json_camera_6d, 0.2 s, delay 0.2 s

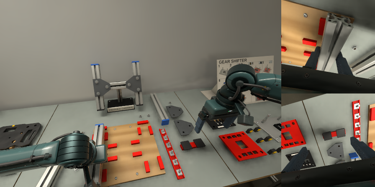R 268 125 451, -1 80 59, -98 10 -15, 110. L -168 250 454, -7 57 82, -98 11 -15, 40. Base. Camera 1381, 0 -81 -59
{"right": {"position": [0.268, 0.125, 0.451], "rotation": [0.185, 0.585, -0.790, -0.983, 0.104, -0.153], "gripper": 0.110}, "left": {"position": [-0.168, 0.250, 0.454], "rotation": [0.175, 0.816, -0.551, -0.982, 0.107, -0.154], "gripper": 0.040}, "base": [0.000, 0.000, 0.000]}

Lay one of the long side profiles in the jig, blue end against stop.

{"right": {"position": [0.268, 0.125, 0.451], "rotation": [0.185, 0.585, -0.790, -0.983, 0.103, -0.153], "gripper": 0.110}, "left": {"position": [-0.171, 0.255, 0.457], "rotation": [0.201, 0.821, -0.534, -0.979, 0.172, -0.105], "gripper": 0.030}, "base": [0.000, 0.000, 0.000]}
